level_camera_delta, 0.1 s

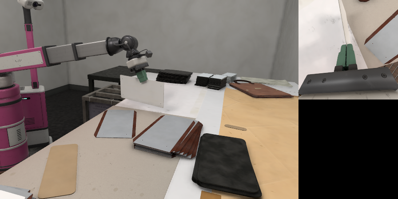R -20 224 1060, 40 89 -21, -57 7 -82, 1. Camera 377, 1 29 96, 100 -4 0

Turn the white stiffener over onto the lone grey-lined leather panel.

R488489469506514494499
